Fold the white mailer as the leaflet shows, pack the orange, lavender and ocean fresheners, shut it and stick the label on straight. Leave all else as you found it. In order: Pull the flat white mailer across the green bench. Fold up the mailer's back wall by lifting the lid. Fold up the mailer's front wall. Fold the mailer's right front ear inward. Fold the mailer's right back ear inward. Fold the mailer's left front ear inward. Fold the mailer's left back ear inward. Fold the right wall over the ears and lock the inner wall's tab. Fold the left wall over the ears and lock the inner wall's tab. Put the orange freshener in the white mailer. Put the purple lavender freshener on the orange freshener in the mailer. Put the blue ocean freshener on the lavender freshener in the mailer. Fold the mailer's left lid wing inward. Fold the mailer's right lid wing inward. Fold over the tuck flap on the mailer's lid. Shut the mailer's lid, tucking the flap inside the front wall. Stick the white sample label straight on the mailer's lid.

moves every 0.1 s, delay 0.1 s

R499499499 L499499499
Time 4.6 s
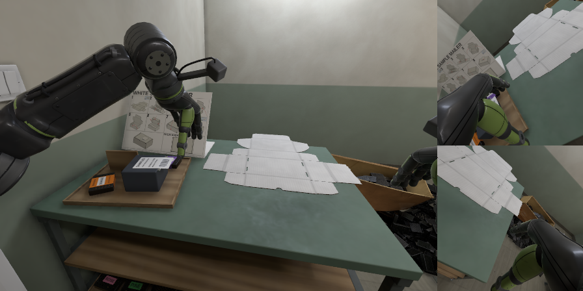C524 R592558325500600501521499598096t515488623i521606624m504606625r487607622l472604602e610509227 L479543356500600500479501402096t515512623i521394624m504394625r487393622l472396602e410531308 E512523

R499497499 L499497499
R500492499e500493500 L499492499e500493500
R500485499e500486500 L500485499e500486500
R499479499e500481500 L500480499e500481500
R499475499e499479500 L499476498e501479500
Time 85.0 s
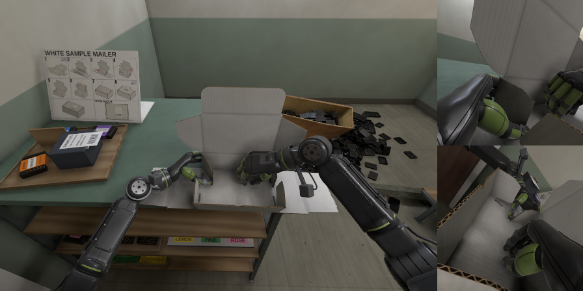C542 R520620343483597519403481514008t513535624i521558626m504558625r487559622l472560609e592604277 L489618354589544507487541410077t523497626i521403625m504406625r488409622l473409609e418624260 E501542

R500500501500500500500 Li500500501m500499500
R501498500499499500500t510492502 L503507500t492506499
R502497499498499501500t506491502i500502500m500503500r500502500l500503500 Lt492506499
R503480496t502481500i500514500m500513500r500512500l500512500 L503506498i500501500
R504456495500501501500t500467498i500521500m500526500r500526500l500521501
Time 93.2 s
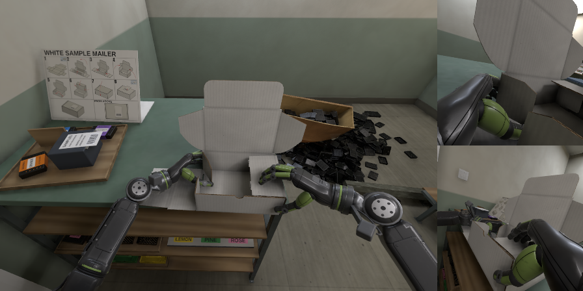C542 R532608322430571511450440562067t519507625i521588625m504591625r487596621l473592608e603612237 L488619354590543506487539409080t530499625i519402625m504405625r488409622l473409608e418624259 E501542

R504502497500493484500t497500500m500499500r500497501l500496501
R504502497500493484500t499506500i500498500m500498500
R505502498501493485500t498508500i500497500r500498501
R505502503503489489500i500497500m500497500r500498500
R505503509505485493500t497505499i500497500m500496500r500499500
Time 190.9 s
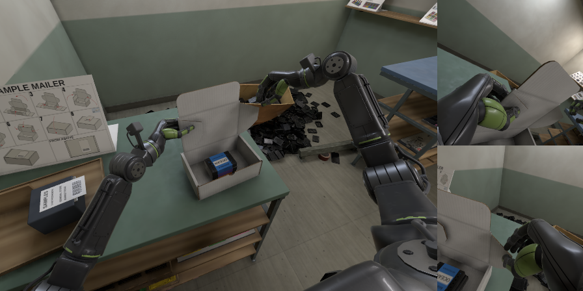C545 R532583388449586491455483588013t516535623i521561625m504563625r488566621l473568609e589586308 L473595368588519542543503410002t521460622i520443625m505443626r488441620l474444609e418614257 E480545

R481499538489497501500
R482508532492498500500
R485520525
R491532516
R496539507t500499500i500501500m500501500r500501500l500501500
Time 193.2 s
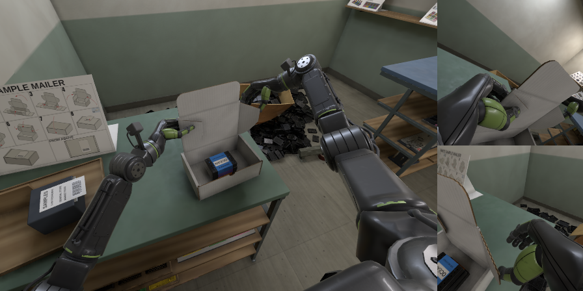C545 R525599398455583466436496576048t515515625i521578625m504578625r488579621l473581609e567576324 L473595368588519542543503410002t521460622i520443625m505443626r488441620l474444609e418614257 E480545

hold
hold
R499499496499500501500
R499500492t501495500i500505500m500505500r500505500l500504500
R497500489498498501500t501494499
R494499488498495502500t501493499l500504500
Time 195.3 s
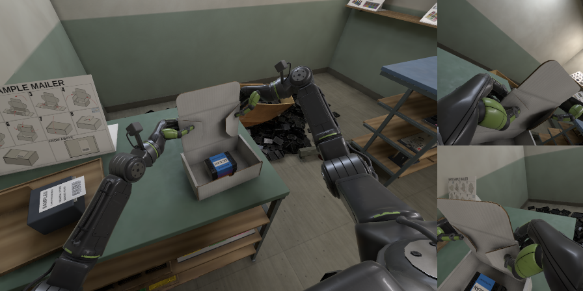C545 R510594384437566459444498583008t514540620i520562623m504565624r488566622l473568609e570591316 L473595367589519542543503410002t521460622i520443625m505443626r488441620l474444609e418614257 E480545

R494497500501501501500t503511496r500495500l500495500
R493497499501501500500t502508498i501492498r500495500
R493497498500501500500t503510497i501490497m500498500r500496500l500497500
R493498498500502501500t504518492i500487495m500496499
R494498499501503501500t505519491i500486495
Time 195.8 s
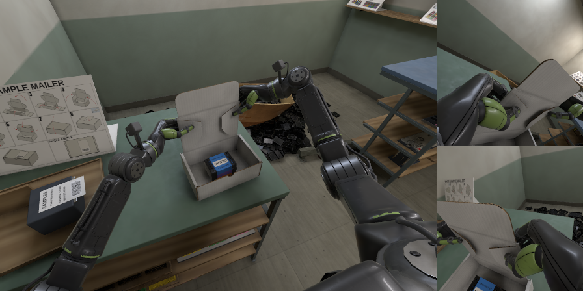C545 R509594384435566461447498585003t513542620i521560624m504559623r488561622l473563609e570592315 L472595368588519542543503410002t521460622i520443625m505443626r488441620l473444609e417614257 E480545

R494499499501503501500t505520491i499485495m500495499r500498500l499497500
R494499499500503501500t506520491
Ri499484494m500494498r500498500
Rt507521490i500483493m500493497r500495498l500498500
Rm501492497
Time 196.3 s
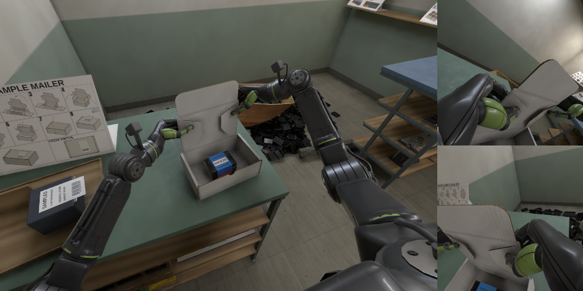C545 R508593385432565465453497588001t513543621i519559624m504559623r487558622l472559609e570593314 L472595368588519543543503410002t522460622i520443625m505443626r488441620l473444609e417614257 E480545

Rt507522490
hold
hold
R499499499500500500500
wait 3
R499499499500500500500
hold
R499499499
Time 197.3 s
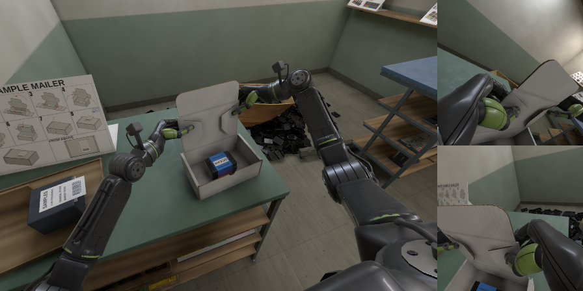C545 R509594385432564466453497588001t513543621i520559624m505558624r487558621l472558609e571593314 L473595368588519543543503410002t522460622i520443625m505443626r488441620l473444609e418614257 E480545

Rt508522490m500492496
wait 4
Rt506517492i500486495m500493496r501497499
Rt502507498i500495499m500497499r500499500
Rt500499500i500501500m500501500r500501500l500501500
Rt500497500i500503500m500503500r500503500l500503500
Rt501495500i500505500m500505500r500504499l500506500
Rt501487501i500510500m500510500r500509500l500508500
R500500500t502485502i501507500m500507501r500509500l500509500
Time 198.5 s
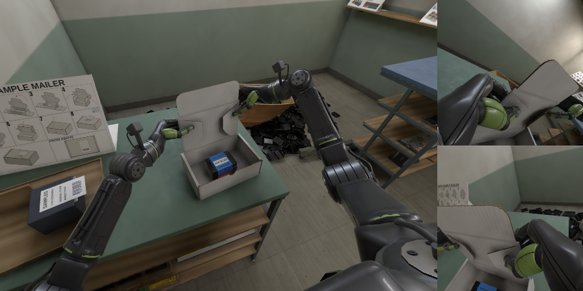C545 R509593385432564465453497588011t513537622i520563625m504563624r487561621l472562609e571593314 L473595368588519543543503410002t521460622i520443625m505443626r488441620l473444609e418614257 E480545

Rt503485502i501503500l500507500
R502499501t503485501i501504500m500504501r500506500l500508500
R516497507501499500500t503483500i501509501m500509501r500510500l500511500
R533493514501499499500t502486499
R536485522503500494500t500496500m500506500
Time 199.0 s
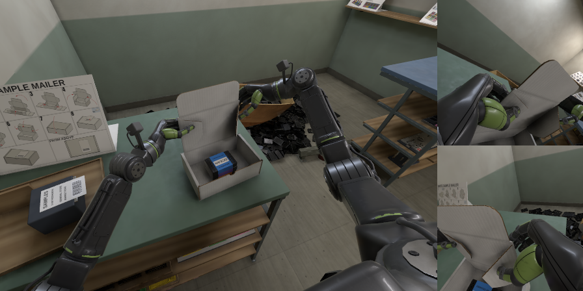C545 R514593388432565465452497588047t516512624i521575625m504574626r487575622l472577609e572592315 L473595368588519543543503410002t522460622i520443625m505443626r488441620l473444609e418614257 E480545

R527477527506501488500t499505501
R505468529508501483500t498507501
R483462528509501480500
R469459524511501480500t499503500
R462462517511502480500
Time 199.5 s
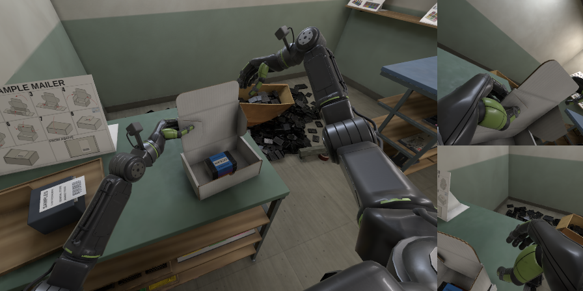C545 R519578403452584475452499588048t515515625i521578626m504578625r487579621l473580609e567571326 L473595368588519543543503410002t522460622i520443625m505443626r488441620l473444609e418614257 E480545

R454472502511502480500t500501500
R448484487510501480500
R447493478510501480500
R447497474510501481500
R449500472508501485500
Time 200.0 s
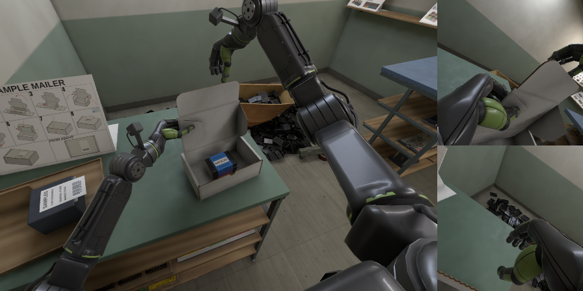C545 R494568400487599493454500589047t515516625i521578626m504578625r487579621l473580609e552561330 L473595368588519543543503410002t522460622i520443625m505443626r488441620l473444609e418614257 E480545

R450500472505501490500
R454501471502500495500 L503515499
R458502469e478500498
R478498472
R500493477
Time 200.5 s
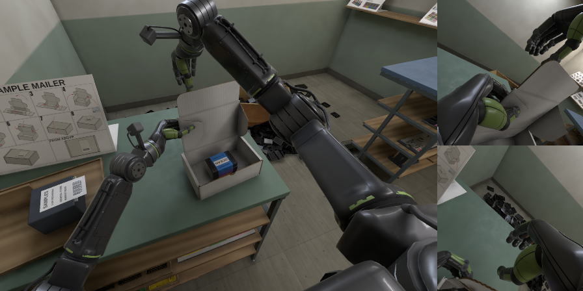C545 R470569384501600500455500589047t515516625i521578626m504578625r487579621l473580609e537561330 L473595368588519542543503410002t522460622i520443625m505443626r488441620l473444609e419614257 E480545

R511495482
R511499484
R509501485
R509502484
R510507482502500502500t500496500
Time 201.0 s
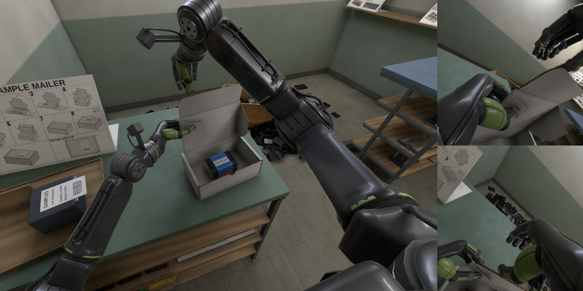C545 R473568375500600500455500589043t515520624i521578626m504578625r487579621l473580609e541564331 L474595368589519542542503410002t521461622i520443625m505443626r488441620l473444609e419614257 E480545

R512513480506500503500t500494500 L501515501
R511520482507500504500t500493500
R508524486507500504500t500491501
R505526492503499501500t500491501
R502526497498499499500t500491501
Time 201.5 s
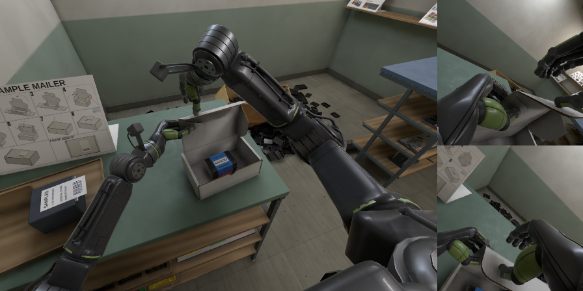C545 R478576366494599511455487589044t515519624i521578626m504578625r487579621l473580609e551575328 L473595368589519542542503409002t521461623i520444625m505443626r488441620l473444609e418614258 E480545

R500517501497500499500
R500509501
Rt499494500
hold
hold
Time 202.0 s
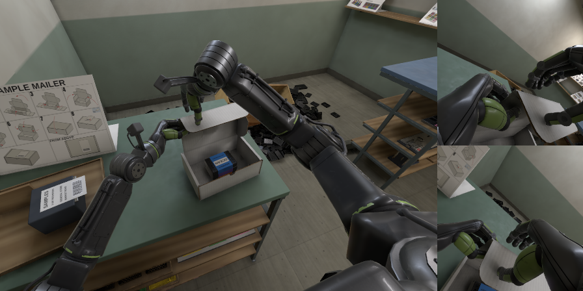C545 R478581366495600508455490589049t515514625i521578626m504578625r487579621l473580609e553578327 L473595368589519542542503409002t521461623i520444625m505443626r488441620l473444609e418614257 E480545

Rt500497500 L501510500
Rt500498500 L500504499t498478490i500513494m500508496r500501500
R501501501t500499500 L500503499t499491497i500505498m500503499l500501500
Rt499500500 Lt501501500i500499500m500499500r500499500l500499500
Rt499501500 Lt500503500i499497500m500497500r500496500l500498500
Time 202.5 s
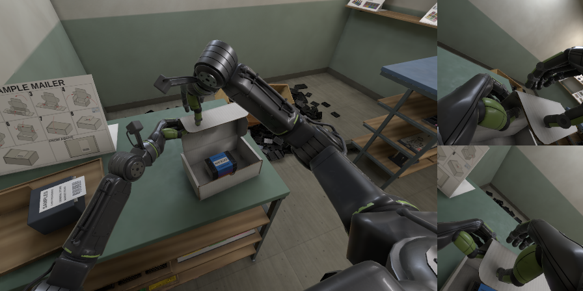C545 R478581365495600508455491589050t516512624i521578626m504578625r487579621l473580609e553578326 L473595367588521542542502409004t521462623i521443625m505443626r488442620l473443609e418614257 E480545

Rt498501500 Lt500504500i499495500m500495500r500494500l499495500
Rt498502500 L501501498t496514501i500486500m500488500r500490501l500488500
Rt498503500 Lt494516501i501488501m499488500r500491501
Lt493515500r500493501l500491500
Rt498503500 Lt494510499l499494500
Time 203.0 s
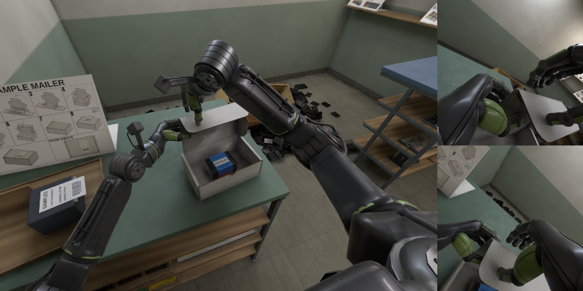C545 R478581365495600508455491589049t515513624i521578626m504578625r487579621l473580609e553578326 L473596367588522542542501409033t518478624i520430625m505430626r488431621l473432609e419614256 E480545

Lt495506500
Rt499503500 L499499499t497507500i500495500m500495500r500495500l500492500
Rt499503500 L491498493t498518499i500483500m500484500r500486501l500483500
L481498487500501501500t500529497i500475500m500475500r500477501l500478497e474495491
Rt499503500 L475499486499504504500t502520499i500479500m500481500r500479500
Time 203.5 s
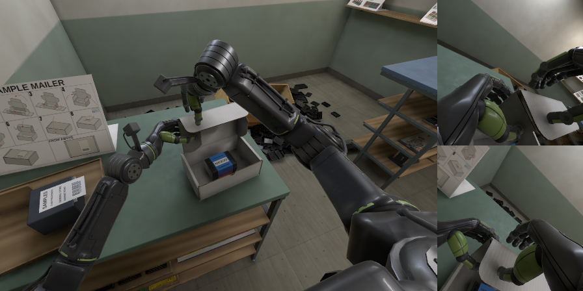C545 R478581365495600508455491589048t515515625i521578626m504578625r487579621l473580609e553578326 L470596365588522541542501409062t512495624i521418626m504418626r487420622l472414610e417614255 E480545

L473501487499506507500t503505501i500489499m500488499r500486499l500491496
L473504489498507508500t502495502
L475508490498507509500t501494502
Rt500502499 L479513492498508509500
L486517492498508508500
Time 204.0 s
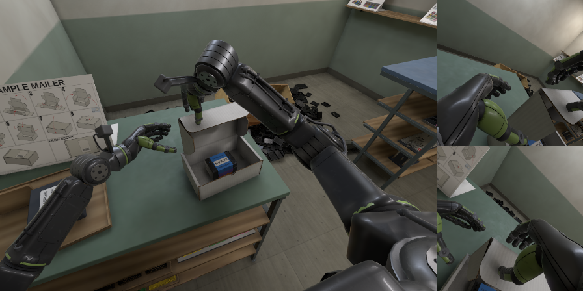C545 R478581365495600508455491589047t514516625i521578626m504578625r487579621l473580609e553578326 L457600358588535531531503405089t514506624i521402625m504402625r487401622l473405607e398606251 E480545

L495521494498507508500
L504524495498507509500
Rt501502500 L509526496498507509500
L510525497498507508500
L510525497499505506500
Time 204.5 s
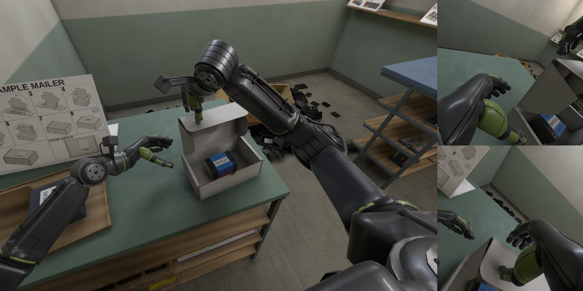C545 R478581365495600508455491589046t514517624i521578626m504578625r487579621l473580609e553578326 L456613356585550517518503402088t515505625i521402625m504401625r487401622l473405607e395602251 E480545

Rt501501501 L510526496499503504500
L512525498
L515522501500500501500
L517518500
Rt501501500 L518512496
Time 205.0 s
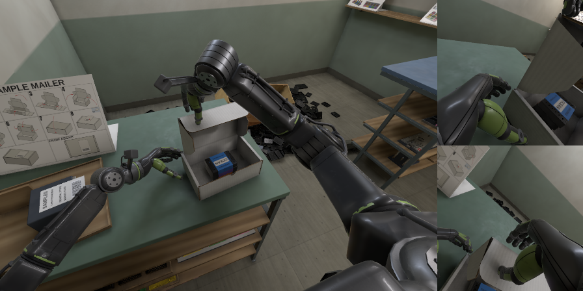C545 R478581365495600508455491589046t515516625i521578626m504578625r487579621l473580609e553578326 L463627355583555513513503401088t515505625i521402625m504401625r487401622l473405607e400606253 E480545

L511506496
L504501497
hold
hold
R504507495
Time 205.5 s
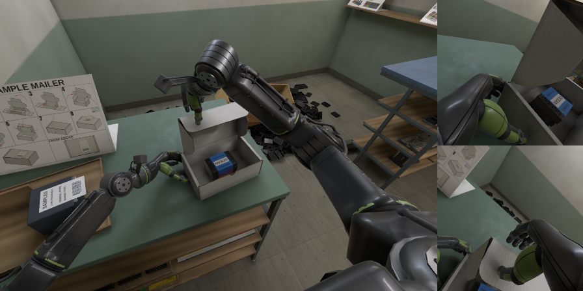C545 R478581365495600508455491589047t515516625i521578626m504578625r487579621l473580609e553578326 L467630354583555513514503401088t515505625i521401625m504401625r487401622l473405607e402608252 E480545

R508514490500501499500 Li500502501
R510517489 L501499499
R510517489501501500500
R510515487504501502500
R510513485508500504500t498500500 Li500502500
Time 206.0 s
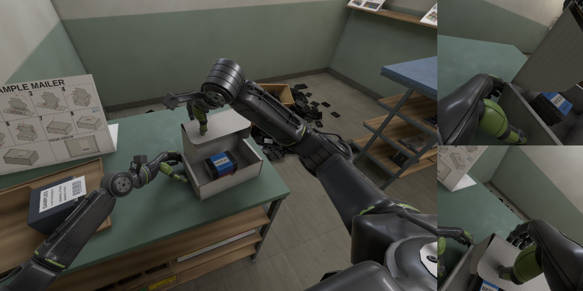C545 R482588360496599509456490589046t517517625i521578626m504578625r487579621l473580609e558583323 L467630354583555513514503401088t515505625i521401626m504401625r487401622l473405607e402608253 E480545

R509512483510500505500
R509512483509500505500 Li501502500
R508513484509500505500t498499499e523512485
R507514485510500504500
R507515486510500504500t498499499i499499499m500499500
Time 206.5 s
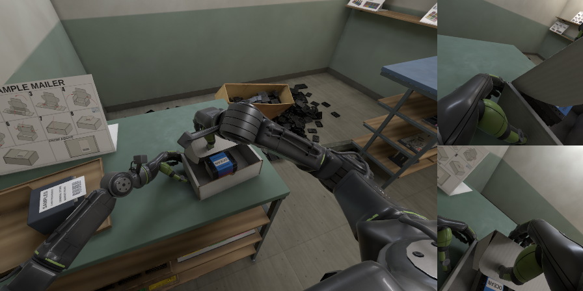C545 R486594352487595527458470586047t515517624i521578626m504578625r487579621l473580609e570591316 L467630354583555513514503401088t515505625i521402625m504401625r487401622l473405607e402608253 E480545

R507515487510499505500t498499500 Li500502500
R506515488509499505500
R505515490509500504500
R505516491509500504500 Li500502501
R505517491509500505500
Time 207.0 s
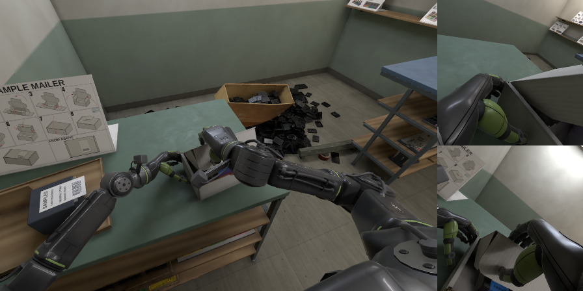C545 R489602346479588543461452579048t515515624i520578625m504578625r487579621l473580609e580598306 L467630354583555513514503401088t515505625i521402625m504401625r487401622l473404607e402608253 E480545

R504518492510501505500t499501501
R504520492511501505500i501499501
R504520494510500505500t499502501
R502518495509499504500i501500500
R501511498t499503500m499499500 Li500502500
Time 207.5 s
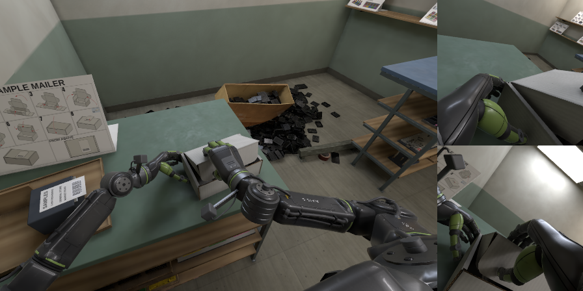C545 R491611342472577558466436569049t514514625i521578626m504578625r487579621l473580609e588604293 L467630355583555513514503401088t515505625i521402625m504401625r487401622l473404607e402608253 E480545

R500504500502500501500
Rt500504499
Ri499499500
R500501501500500499500i499500500
R501501500495500496500t500504500
R502502500489500493500t500505500m501499500e497490517 Li500503501
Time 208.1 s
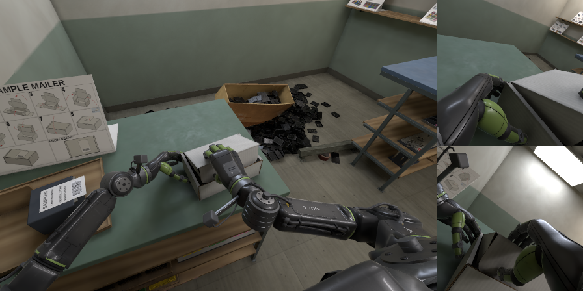C545 R491613342470575560467433567048t514514624i521578625m503578625r487579621l473580609e590605290 L467630355583555513514503401088t515505625i521402625m504401625r487401622l473404607e402608253 E480545

R503502501486499492500t501505500
R503503501486499492500i500498500r500495500l500495500
R502502500486500492500t501505499i500497500m500498499
R500501500486500492500t500502500i500498500m500498500
R499500500486500493500t500497500i501500500m500499500r500503500l500504500
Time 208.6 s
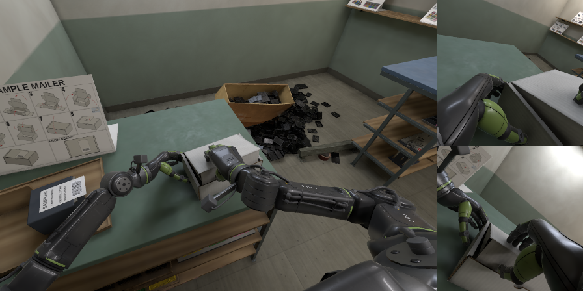C545 R493614341481590539459456580044t515519624i521578625m504578625r487575622l473576609e587600299 L467630354583555513514503401088t515505625i521402626m504401625r487401622l473404607e402608253 E480545

R499500500486500493500i500501500
R499502500487499493500
R499503500488499494500t500498500m499500500
R500504500489500494500 Li500501500
R500505500489500494500
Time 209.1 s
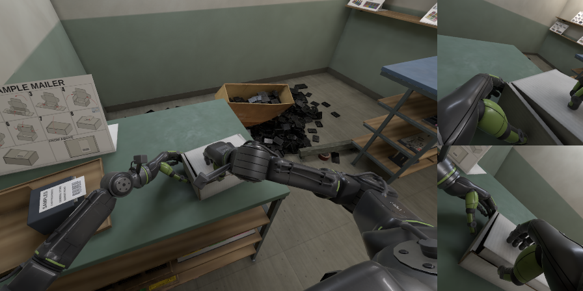C545 R493616341493599515455483588046t515516624i521578625m504577625r487578622l473580609e580597306 L467630354583555513514503401087t515505625i521403626m504401625r487401622l473404607e402608253 E480545

R500506500491500495500m500500501
R499506500494500497500
R500505499497500498500
R500504499
R500503499 Li500501500
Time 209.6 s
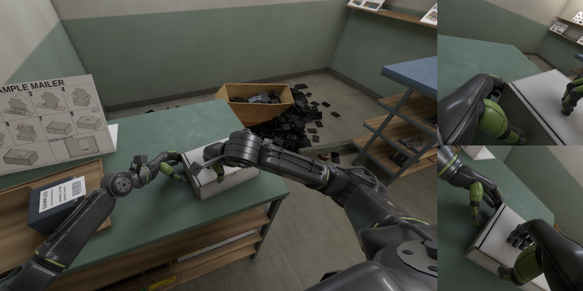C545 R493619341500600501454499589047t515516624i521578625m504578626r487578622l473580609e576597309 L467630354583555513514503401088t515505625i521402625m504401625r487401622l473404606e402608252 E480545

hold
Rm500501500
Li500501500
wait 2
R500491499t500505500i500495500m500495500r500495500l500495500 L488493496
R500481499500501500500 L477487493t500496500m500506500r500506500l500506502
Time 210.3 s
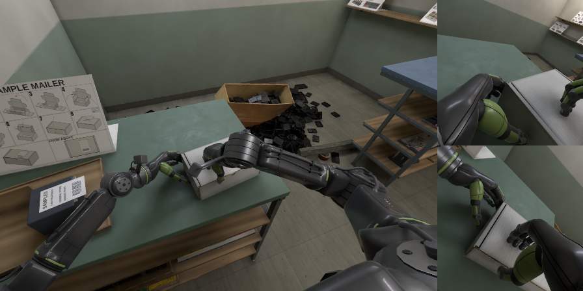C545 R493619341500600501454500589047t515516624i521578625m504578625r487578622l473580609e576597309 L466630354583555513513503401088t515505625i521402625m504401625r487401622l473404606e402608253 E480545

R500476499505501503500m500495500r500495500l500495500 L476483490t500489500m500512500r500512500l500512503e480490491
R501476499511501505500t500504500i500496500m500495500r500495500l500495500e507494501 L483481488501501500500m500512500r500512500l500513502
R503478503515502506500t500504500i500496500e511495498 L488481486505503501500t500491499m500512500r500512500l499509500
R504481507516503507500i500496500 L490482485511505502500t500491499m500512500r500512500
R505486511516502508500t500503500i500499500 L493484482518507503500t500490500m500512500r500512500l499508499
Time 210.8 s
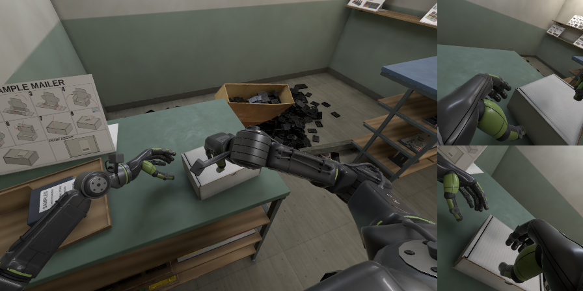C545 R494607343493598518457481588032t515523624i521570625m504569625r487570622l473572609e578594310 L456621348582555514511509401067t515492624i521403625m504417625r487417622l473420610e393604247 E480545

R505488514517502508500t501509498i500496499m500497499 L496484480524510504500t500489500m500512500r500512500l500510500
R506490516517502508500t500503500i500499500m500499500 L501487478527511505500t500489500m500512500r500512500l500511500
R506491516517502508500t500507498i500496499m500498499 L507490477528511505500t500490500m500512500r500511500l500505500
R506491516517503508500t499496501i500501501m500501501 L510493477527511505500t500491500m500505500r500505500l500505500
R506491516517503507500 L512494477527511506500t500491500m500504500r500504500
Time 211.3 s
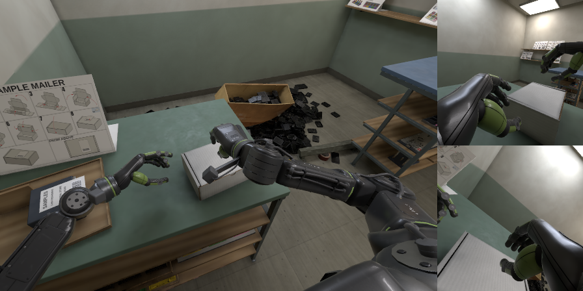C545 R496601353481585548466448578022t515530623i521566624m504567625r487569622l473572609e587595304 L456614338581554525491552415042t515477624i521403625m504436625r487435622l473432609e393610235 E480545

R506492516516502507500 L512496477528511506500t501495499i500507501m500502499r500491500l500492500
R505492517516502508500e508505488 L511497476528512505500t500498500i500505500m500502500r500501500l500501500
R505491517517503508500e505507489 L510497476528512505500t500498500i500512500
R505492516516503507500 L509498476527511506500i500510499
R503495509510501504500 L509499476524510505500i500511500
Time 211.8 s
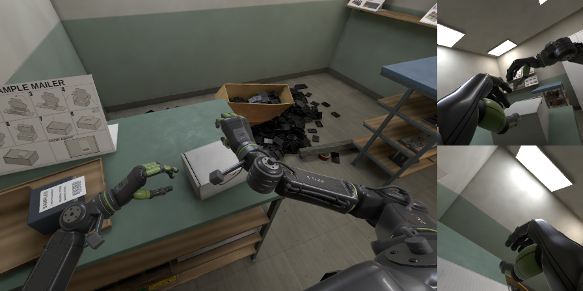C545 R499596364473561575480421557028t515525624i521568626m504568626r487569622l473572609e591599296 L462612324581546536467586462028t515469624i521415625m505438625r487436622l473434609e408622227 E480545

L509500476521509504500i500512500
L508501475513506503500i500512500
L507501475i500512500
L507502475i500512500
L507502476t501489497i500503499m500503499
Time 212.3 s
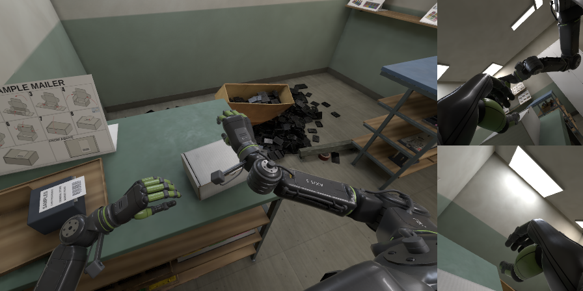C545 R500595365472558577480419555028t515525624i521568626m504568626r487569622l473572609e591600295 L466612312582543538461590483019t515469624i521431625m505438625r487437622l473435609e411624221 E480545

L507502476t500499500i500504500m499500500
L507502476t500495498i500503499m500501499e499499477
L507502476t501491497i500508499m500502499e499498477
L507502475t500504501i500502500m500499500e501499477
L506502475e502499477
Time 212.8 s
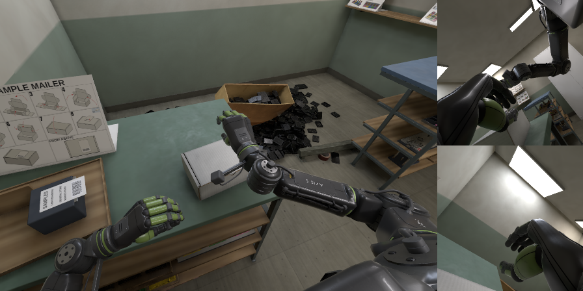C545 R500595365472558577480419555028t515525624i521568626m504568626r487569622l473572609e591600295 L470614300582543538461590482004t516459622i521440624m504440624r487437622l473435609e411624208 E480545

L506501477e503498478
L504500486e502498487
L502500495e500499496
hold
hold
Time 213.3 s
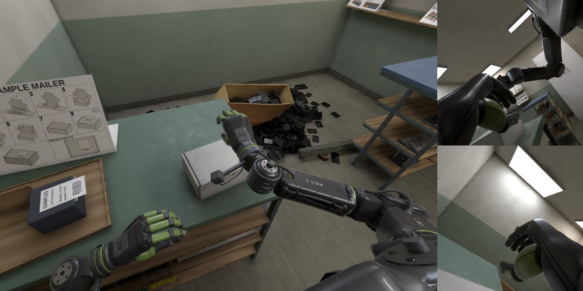C545 R500595365472558577480419555028t515525624i521568626m504568626r487569622l473572609e591600295 L472615292582543538461590483015t515468624i521438625m504438625r487437622l473435609e412623200 E480545

hold
hold
hold
R500498498
hold
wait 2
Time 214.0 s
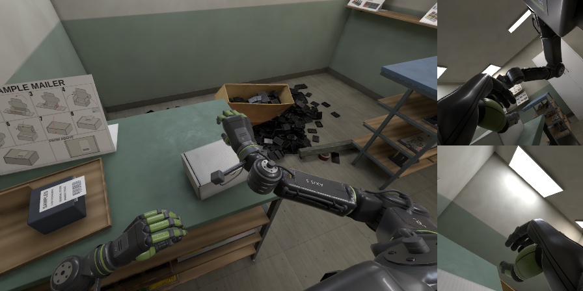C545 R500595365472558577480419555028t515525624i521568626m504568626r487569622l473572609e591600295 L472615292582543537461590482015t515468624i521438625m504438625r487437622l473435609e412623200 E480545

B499501504
B497504516
B494507533
B492510548
B490512559
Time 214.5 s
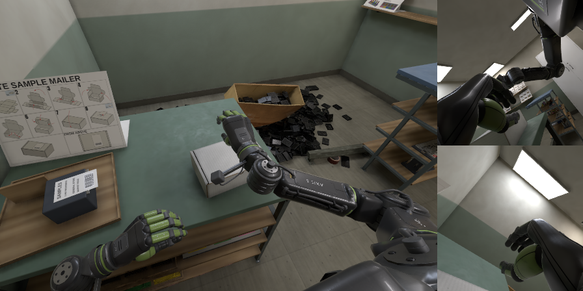C545 R500595365472558576480419555028t515525624i521568626m504568626r487569622l473572609e592600293 L472615292582543537461590482015t515468624i521438625m504438625r487437622l473435609e411623201 E480545

B488513564
B488513565
B490512559
B491510550
R501500500500500501500 B494507535
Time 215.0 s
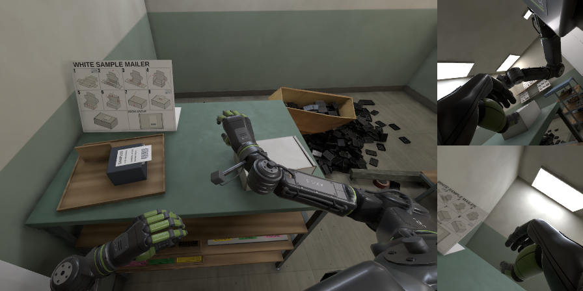C545 R500595365473558577480419555028t515525624i521568626m504568626r487569622l473572609e593600294 L472615292582543537461590483015t515468624i521438625m504438625r487437622l473435609e412623202 E480545

B497504519
hold
R501500501
hold
hold
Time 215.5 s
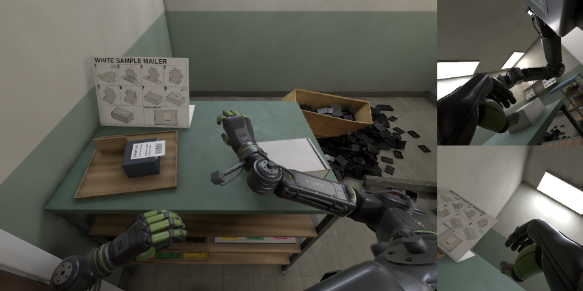C545 R500595365472558577481418555028t515525624i521568626m504568626r487569622l473572609e591600295 L472615292582543537461590482015t515468624i521438625m504438625r487437622l473435609e412623200 E480545

hold
R497499498501500502500
R484502495504501513500
R471505492507502524500
R464507490509500525500e459540480
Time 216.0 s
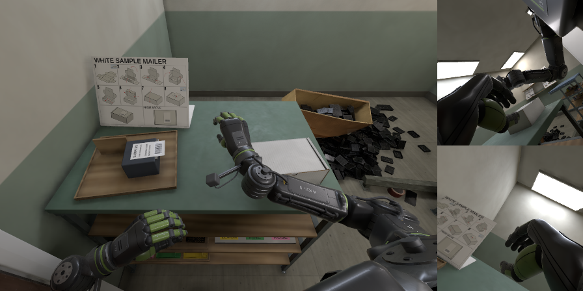C545 R495596364465551579493415552028t515525624i521568626m504568626r487569622l473572609e588604293 L472615292582543537461590483015t515468624i521438625m504438625r487437622l473435609e412623200 E480545

R463507490510496520500
R470506491509490510500
R476506492508485500500
R474503492507479491500
R468503492505474484500
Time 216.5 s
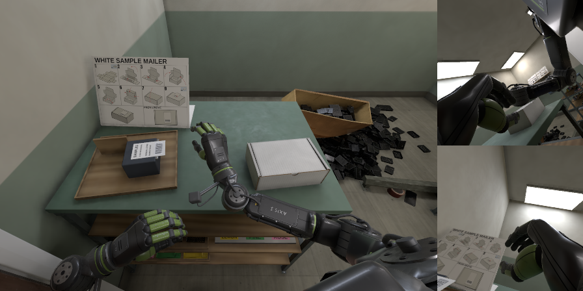C545 R477600359443530576502408538028t515525624i521568626m504568626r487569622l473572609e575616288 L472615292582543537461590483015t515468624i521438625m504438625r487437622l473435609e412623200 E480545

R468508495503472480500e511471533
R471515498502473479500
R479524502501483486500
R487529504
R494520502
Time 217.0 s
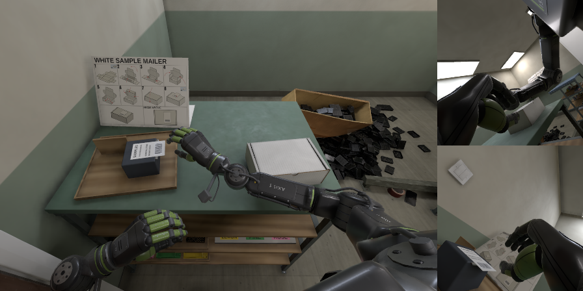C545 R461609358428547551462412527028t515525624i521568626m504568626r487569622l473572609e576606300 L472615292582543537461590482015t515468624i521438625m504438625r487437622l473435609e412623200 E480545

hold
hold
hold
hold
R500499499
R498505502
